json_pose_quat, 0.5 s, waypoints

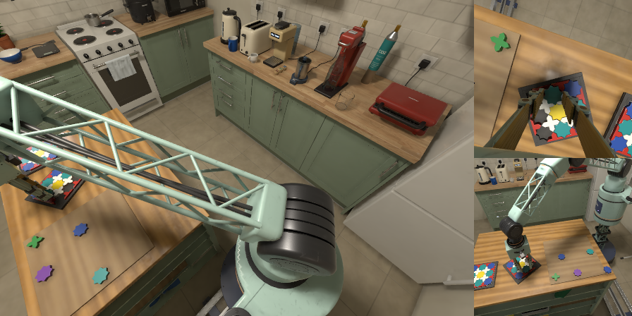R 891 550 57, 0 0 -100, 98 20 0, 51. Base. Camera 33 161 821, 43 -40 -81, -68 -73 0
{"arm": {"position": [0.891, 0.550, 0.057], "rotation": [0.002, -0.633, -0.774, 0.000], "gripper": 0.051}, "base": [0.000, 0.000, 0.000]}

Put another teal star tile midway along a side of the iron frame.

{"arm": {"position": [0.891, 0.550, 0.049], "rotation": [0.006, -0.630, -0.776, 0.000], "gripper": 0.040}}
